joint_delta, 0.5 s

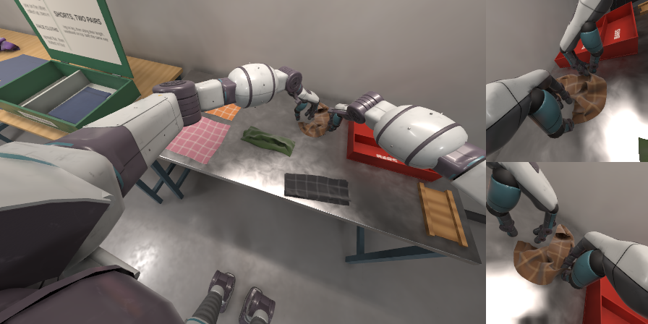R joints 85 33 -84 79 43 -53 51, 874 -124 53, 1 0 -100, 99 12 1, 0, tips 23 52 152, 32 71 155, 6 64 152. L joints 83 23 -76 62 78 -43 -14, 896 19 53, 4 -6 -100, -68 73 -7, 37, tips 18 -29 152, 34 -86 157, 4 -85 155. Torso joints 513. Base. Head 24 57. Camera 156 28 670, 49 22 -84, 41 -91 0

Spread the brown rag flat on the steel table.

Rt503526488i497478491m500494497 L461507549500578549359513t502506501i498493498m501493500 E500500
